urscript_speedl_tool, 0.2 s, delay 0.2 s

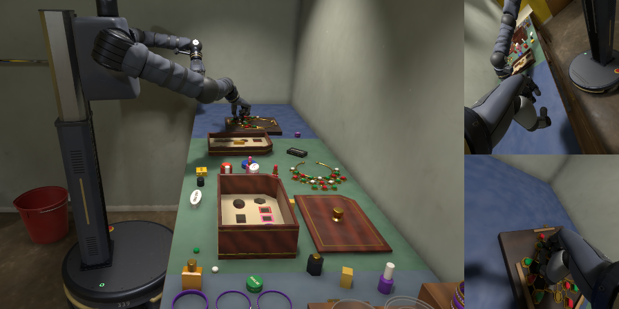R 48 482 1564, 4 100 4, 71 -6 71, 0, tips 17 40 104, 20 50 106, 7 44 69, -10 40 61, -21 40 56. L -188 351 1722, 1 100 -5, -16 5 99, 16, tips 17 -25 106, 17 -69 107, 6 -43 74, -10 -40 66, -22 -39 60. Base. Camera 1290, 1 39 92, 100 -2 0

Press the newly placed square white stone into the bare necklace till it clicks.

speedl(in_tool([0.000, 0.000, 0.000, 0.00, 0.00, 0.00]), a=5) # right
rq_move(255) # right
set_thumb([0.000, 0.000, 0.000]) # right
set_index([0.000, 0.000, 0.000]) # right
set_middle([0.000, 0.000, -0.009]) # right
set_ring([0.000, 0.002, -0.007]) # right
set_little([-0.002, 0.005, -0.007]) # right
speedl(in_tool([0.000, 0.000, 0.000, 0.00, 0.00, 0.00]), a=5) # left
rq_move(212) # left
set_thumb([0.000, 0.000, 0.000]) # left
set_index([0.000, 0.000, 0.000]) # left
set_middle([0.000, 0.000, 0.000]) # left
set_ring([0.000, 0.000, 0.000]) # left
set_little([0.000, 0.000, 0.000]) # left
set_base([0.000, 0.000, 0.00])
